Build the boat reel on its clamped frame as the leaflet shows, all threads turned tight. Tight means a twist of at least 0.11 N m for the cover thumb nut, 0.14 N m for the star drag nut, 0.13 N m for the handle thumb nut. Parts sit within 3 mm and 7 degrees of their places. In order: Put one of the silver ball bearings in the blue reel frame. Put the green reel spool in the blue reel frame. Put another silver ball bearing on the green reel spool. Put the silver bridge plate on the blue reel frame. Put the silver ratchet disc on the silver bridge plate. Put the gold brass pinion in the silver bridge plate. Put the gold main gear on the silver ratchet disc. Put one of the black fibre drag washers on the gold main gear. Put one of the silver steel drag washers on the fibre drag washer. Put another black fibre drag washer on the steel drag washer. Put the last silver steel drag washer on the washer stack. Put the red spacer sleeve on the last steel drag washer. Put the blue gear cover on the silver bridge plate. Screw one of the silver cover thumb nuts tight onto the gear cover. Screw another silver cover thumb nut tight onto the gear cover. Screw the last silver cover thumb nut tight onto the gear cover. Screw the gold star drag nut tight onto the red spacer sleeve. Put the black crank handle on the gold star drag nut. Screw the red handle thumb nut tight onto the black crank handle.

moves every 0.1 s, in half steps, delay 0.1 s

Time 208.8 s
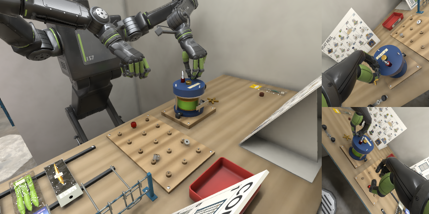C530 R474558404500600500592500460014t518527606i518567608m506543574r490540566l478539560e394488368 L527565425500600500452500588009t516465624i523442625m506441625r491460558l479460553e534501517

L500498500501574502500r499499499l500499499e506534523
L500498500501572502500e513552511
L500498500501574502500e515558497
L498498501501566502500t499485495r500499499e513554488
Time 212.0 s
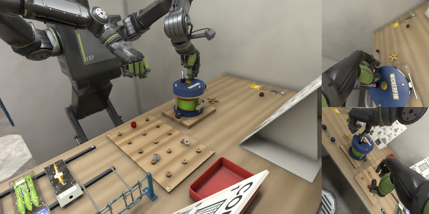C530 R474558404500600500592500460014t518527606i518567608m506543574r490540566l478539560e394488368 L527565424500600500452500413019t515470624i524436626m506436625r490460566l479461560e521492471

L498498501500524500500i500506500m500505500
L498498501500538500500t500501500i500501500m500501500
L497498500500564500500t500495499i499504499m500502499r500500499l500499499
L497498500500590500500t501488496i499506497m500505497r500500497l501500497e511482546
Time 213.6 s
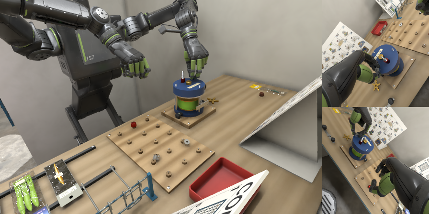C530 R474558404500600500592500460014t518527606i518567608m506543574r490540566l478539560e394488368 L527565424500600500478500598009t516466624i524442625m506442625r490459557l479460552e535505521

L496498501501574502500e513552498
L496498501500566500500r500498499l500499499e513552488
L496498501500540500500
Lt501487496m500505498
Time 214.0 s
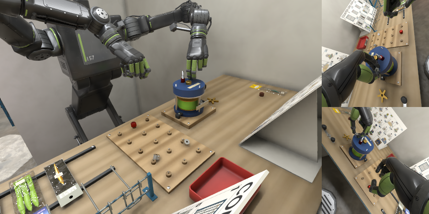C530 R474559404500600500592500460014t518527606i518567608m506543574r490540566l478539560e394488368 L527565424500600500527500596009t515466624i524442625m506442625r490458556l478459551e537514522

Lt501491497i498505498m500503498
hold
L497498502500498500500t500494498i499503499m500503499
L497498502500492500500t500498500i500501500m500501500
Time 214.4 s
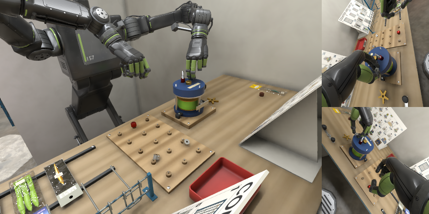C530 R474558404500600500592500460014t518527606i518567608m506543574r490540566l478539560e394488368 L527565424500600500529500596010t515466624i524441625m506441624r490457556l478458551e537515521

L497496502499476498500t500501500i501499500m500499500
L496492501500450497500t500503500i501497500m500497500
L497488500502428499500t500503500
L497486500499420498500i500498500
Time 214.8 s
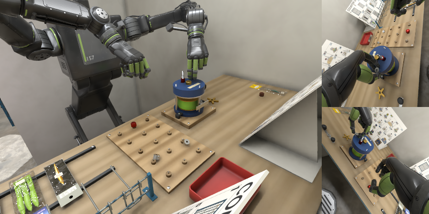C530 R474558404500600500592500460014t518527606i518567608m506543574r490540566l478539560e394488368 L527564425500600500503500600014t515468624i525439625m506439625r490457556l478458551e536514523

L497486500497418500500t501500500
L496488498497414500500t500501500i499498500m500498500r500502504l500501504
L498490497500408500500r500501504l500501503
L498494497500400500500r500502507l501502506
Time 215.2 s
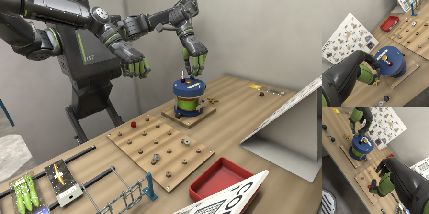C530 R474558404500600500592500460014t518527606i518567608m506543574r490540566l478539560e394488368 L527562425500600500443500582018t515470624i524437625m506437625r490458558l478459553e536509520

L496498498499396498500l500500503e493460401
L494498499500392500500r500500503l500500503
L494498499500390500500r500500502l500500502
L494500499502390499500r500500502e470472394
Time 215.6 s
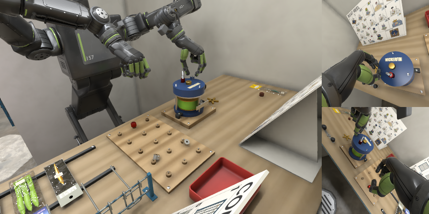C530 R474558404500600500592500460014t518527606i518567608m506543574r490540566l478539560e394488368 L527562424499600499402500519019t515470624i524436625m506436625r490459563l478460557e535502501

L496504501503390500500e453450401
L497506502503390500500r500500502l501500501e452456414
L497508502502390499500e456474423
L498512501500396500500e468496439
